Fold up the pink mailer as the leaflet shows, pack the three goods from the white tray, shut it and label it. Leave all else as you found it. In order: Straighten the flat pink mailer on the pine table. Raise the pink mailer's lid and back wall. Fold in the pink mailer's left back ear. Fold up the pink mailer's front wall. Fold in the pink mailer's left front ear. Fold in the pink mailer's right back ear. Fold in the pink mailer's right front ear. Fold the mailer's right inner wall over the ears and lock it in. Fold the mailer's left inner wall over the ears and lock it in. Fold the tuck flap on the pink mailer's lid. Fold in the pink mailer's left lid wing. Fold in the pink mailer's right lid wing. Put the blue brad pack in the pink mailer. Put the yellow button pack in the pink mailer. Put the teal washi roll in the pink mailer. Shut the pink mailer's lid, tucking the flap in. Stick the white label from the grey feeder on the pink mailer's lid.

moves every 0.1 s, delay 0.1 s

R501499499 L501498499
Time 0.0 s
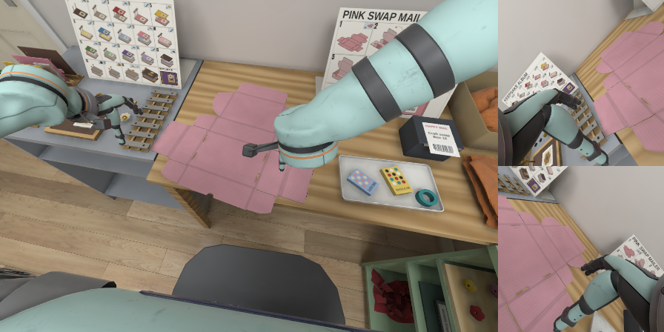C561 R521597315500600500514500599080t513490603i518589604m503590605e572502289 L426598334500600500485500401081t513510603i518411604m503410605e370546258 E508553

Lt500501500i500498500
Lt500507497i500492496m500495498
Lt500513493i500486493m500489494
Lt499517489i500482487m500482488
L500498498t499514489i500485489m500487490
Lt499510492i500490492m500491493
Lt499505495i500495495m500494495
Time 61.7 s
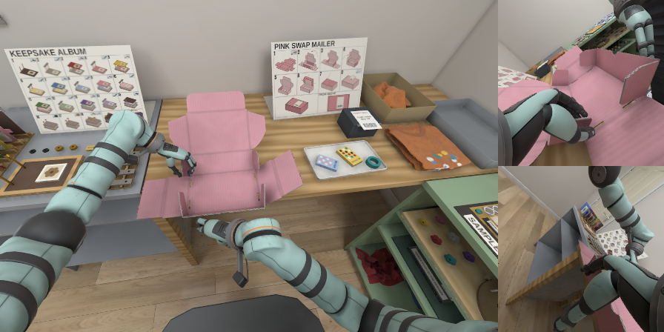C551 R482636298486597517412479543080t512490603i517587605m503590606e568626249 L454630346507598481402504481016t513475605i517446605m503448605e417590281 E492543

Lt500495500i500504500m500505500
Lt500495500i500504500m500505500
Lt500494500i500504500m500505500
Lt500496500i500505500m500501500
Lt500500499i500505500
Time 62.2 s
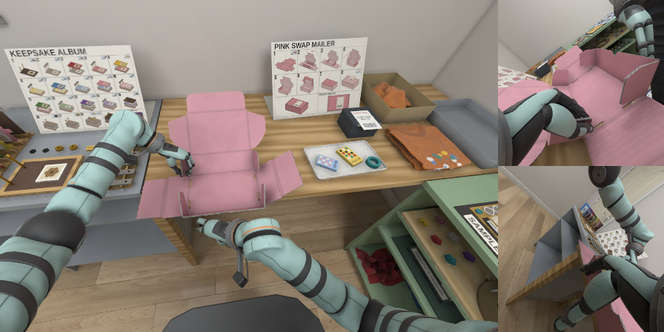C551 R482636298486597517412479543080t512490603i517587605m503590606e568626249 L454630346507598481402504481004t513469605i517451605m503454606e417590281 E492543

Li500505500
Lt500489497i500504498m500505498
Lt503472488i499513493m501510495
Lt506460476i498521486m501515492
R500498499 Lt507459472i499525484m501517490
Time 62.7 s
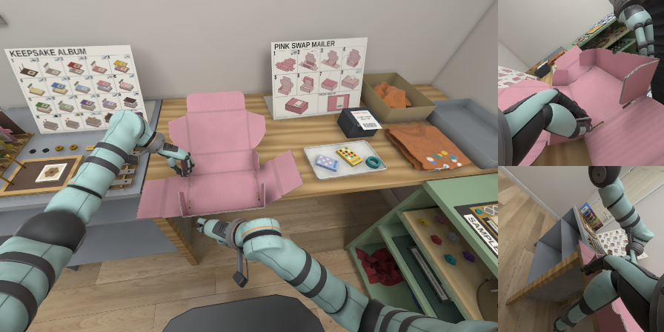C551 R482636298486597517412479543080t512490603i517587605m503590606e568626249 L454630346507598481402504481000t513467605i517456605m503454606e417590281 E492543

R500498498 L501498499t507461473i500525484
hold
hold
hold
R500495505e503497514 L501500495506500501500
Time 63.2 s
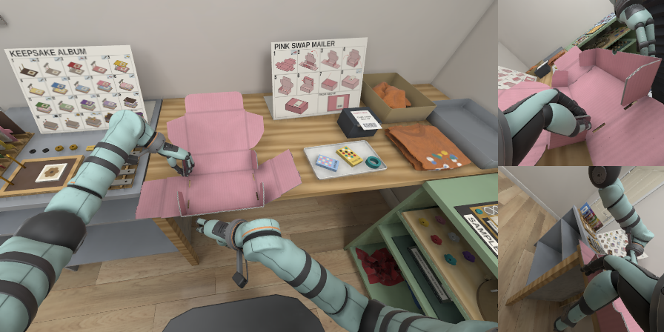C551 R482636297486597517412479543080t512490603i517587605m503590606e568626249 L454630346508598481402504481000t513465604i517456604m504455606e417590281 E492543

R499491510e505494525 L502503492512500502500
R498490512e501494523 L502504492515499502500
R498491512e497496517 L502504493515499502500
R499492511 L502505492514500502500
R499493510 L502505493514501501500
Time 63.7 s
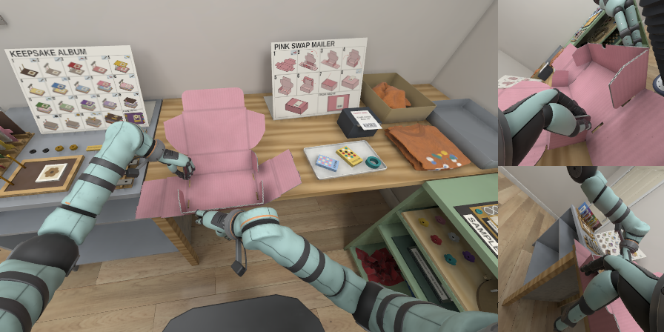C551 R481632303486597517412479543080t512490603i517587605m503589606e568623259 L455632343504600504402505481000t513465604i517456604m504455605e412601269 E492543

R499494510 L503505493515501501500
R499495508m500501499 L503505493515500501500
R500497504 L503505492516500501500
L503506492517501501500e508521473
L504507492518501501500
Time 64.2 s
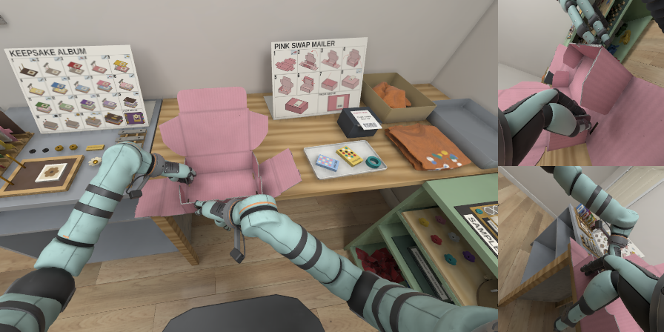C551 R480630307485597517412479543080t512490603i517587605m504588605e567622262 L456635341502596529402507484000t513465604i517456605m504456605e412608259 E492543

Rm499502500 L504506493518501502500
L503506494515500502500
Rm499502500 L502507495512500502500
L502507497507500501500
L501506499
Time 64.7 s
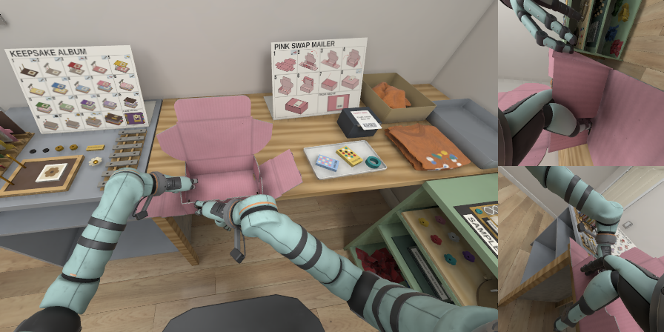C551 R480630307486597517412479543080t512490603i517587605m504589605e567622262 L457638339500583556401509487000t514465604i517456605m504456605e416618245 E492543

Rm499502499 L501505499
hold
Rm500502499
Rm500502500
R503499499t500498499i500504498m500505499
R515499491500499500500t500493497i500508496m500509496
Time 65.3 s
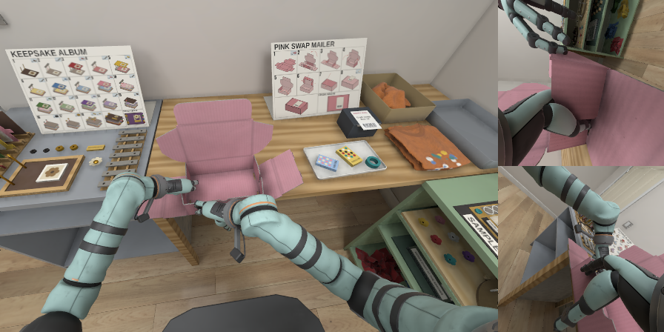C551 R481630307486597517412479543080t512489603i517587605m504591605e568622262 L457639340500582558401509487000t513465604i517456604m504456605e417618245 E492543

R530500485500498500500m499509495
R541501492499496501500t500495497m500503497
R547501502497495501500m500499500
R549501509496495501500t500500499
R549500511497496501500e548480498
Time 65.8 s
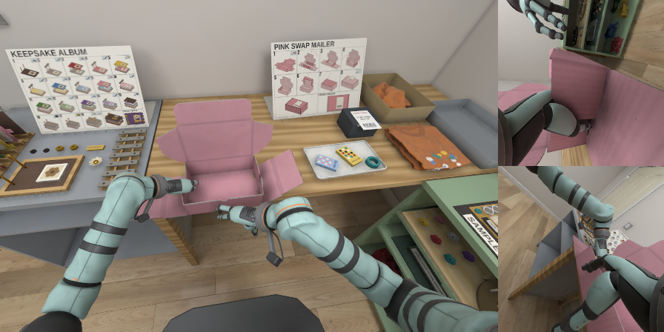C551 R502631305483598513410479537080t513483600i517592603m503597602e590618259 L457639340500582558401509487000t513465604i517456604m504456605e417618245 E492543

R549500511497496501500e545477495
R549501510497495501500e543475494
R549503511498496502500e539475489
R549505511499497504500e534477484
R548508511501498506500e527481479
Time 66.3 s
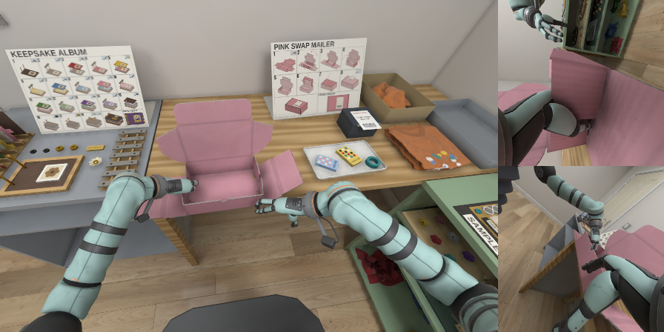C551 R526632311479597508408477532080t512484600i517592603m503596602e609608255 L457639340500582558401509487000t513465604i517456604m504456605e417618245 E492543

R547511511502499507500e519487476
R547514512503499508500e511494477
R543514514503500509500e503501483
R529511520504500510500
R513507527504500511500
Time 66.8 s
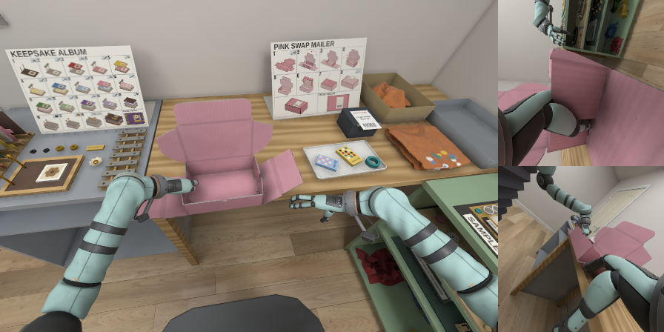C551 R550639318463592512412461529080t512484600i517592603m503596602e618602243 L457639340500582558401509487000t513465604i517456604m504456605e416618245 E492543

R501503532503501510500
R495500531503501507500
R495499519502501503500
R498499506501501501500
hold
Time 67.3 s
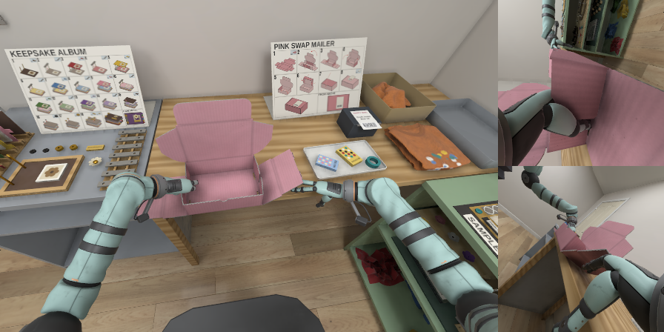C551 R551640332451586516419448528080t512484600i517592603m503596602e610608251 L457639339500582558401509487000t513465604i517456604m504456605e417618245 E492543

hold
R492490501499499497500t500502502i501496502m500497502
R485481502498499494500t500507504i500489502m500491503
R483479501498499493500t500511504i500486502m500488503
R482479501498499493500t500513503i500490501m500488502
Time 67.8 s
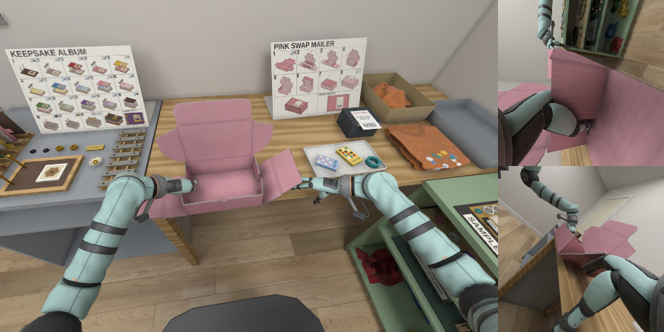C551 R546635332457589514415455528080t512489603i517582605m503589605e613604255 L457639339500582558401509487000t513465604i517456604m504456605e417618245 E492543

R481480503497498491500t500511502i500495500m500490501
R481482504497496490500t500506501i500495500m500488500
R482487506498492490500t500503500m500495500
R482491508498489490500t500504500i500496500m500495500
R484493509498487490500m500497500
